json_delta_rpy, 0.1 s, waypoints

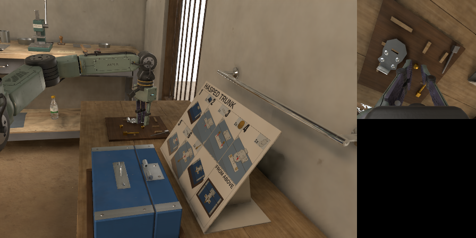R 684 396 849, 1 0 -100, 49 -87 0, 21. Base. Camera 463 -650 1298, 31 87 -38, 95 -30 10

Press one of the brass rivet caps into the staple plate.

{"arm": {"position": {"x": -1.8, "y": -1.1, "z": -15.5}, "rotation": {"roll": 0.0, "pitch": -0.3, "yaw": 0.6}}, "base": {"forward": 0.4, "left": -0.4, "turn_left": 0.0}}
